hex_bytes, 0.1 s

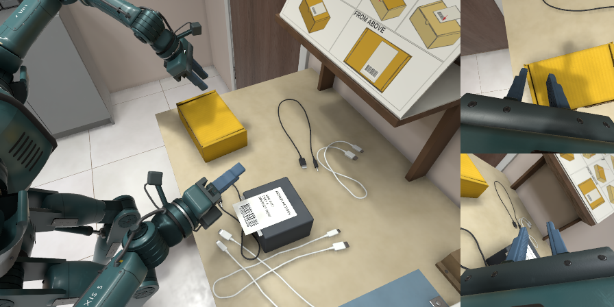R -27 467 351, 71 6 71, 32 -92 -24, 33. L -117 497 715, 49 86 14, 1 15 -99, 35. Base. Camera 624, -6 75 66, 100 8 0

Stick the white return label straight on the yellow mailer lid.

76B77874B7F27D9713BED8278137FE80A76E754A3C800800800
